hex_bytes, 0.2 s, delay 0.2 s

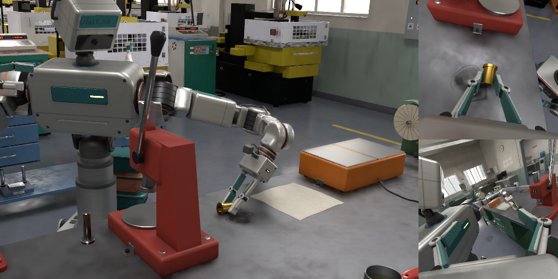R -554 257 1496, 98 10 15, 13 19 -97, 144. L 82 610 1353, -55 77 -33, -51 0 86, 32. Camera 1493, 1 28 96, 100 -3 0

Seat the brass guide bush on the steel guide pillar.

80080080080080080000294585D781800800800FE5
